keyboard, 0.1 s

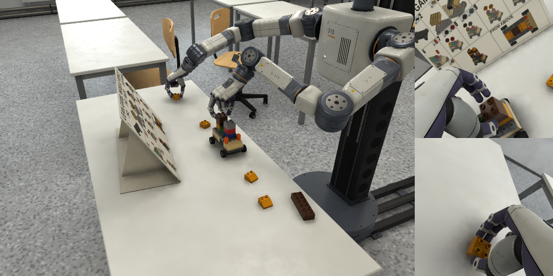R -165 668 1462, 0 100 0, -99 0 16, 28, tips 15 24 125, 24 67 126, 6 67 126, -10 40 66, -21 39 60. L 39 573 1083, -3 100 0, 93 2 36, 38, tips 16 -21 124, 24 -74 125, 6 -73 125, -10 -42 57, -22 -41 52. Base. Camera 1455, -1 53 85, 100 2 0

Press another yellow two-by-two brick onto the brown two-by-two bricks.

R> d4 r9 s7 q1 x17 thumb 1 12 -6 index -1 -6 -3 middle 0 -6 -3 L> d4 r5 s8 z6 thumb 0 -1 0 middle 0 1 0 ring 0 0 4 little 1 1 4
